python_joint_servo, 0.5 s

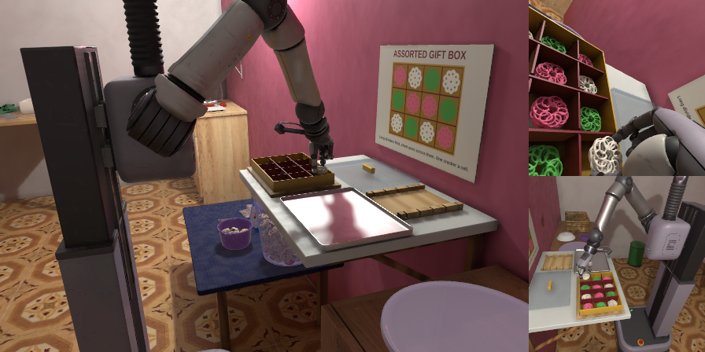R joints 140 -4 30 110 -16 1 -12, 462 90 52, 0 0 -100, 66 75 0, 25, tips 13 13 104, 13 65 105, 5 36 57, -8 35 51. Torso joints 701. Base. Camera 102 -879 382, 20 93 -32, 97 -22 -4
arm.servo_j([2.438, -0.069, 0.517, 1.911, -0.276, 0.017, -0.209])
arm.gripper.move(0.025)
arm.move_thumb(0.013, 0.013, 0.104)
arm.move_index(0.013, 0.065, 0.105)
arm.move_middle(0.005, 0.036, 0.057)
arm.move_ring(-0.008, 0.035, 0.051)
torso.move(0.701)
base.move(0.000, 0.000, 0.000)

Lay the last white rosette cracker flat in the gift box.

arm.servo_j([2.400, -0.092, 0.501, 1.905, -0.277, 0.058, -0.211])
arm.move_thumb(0.013, 0.012, 0.105)
arm.move_index(0.013, 0.066, 0.105)
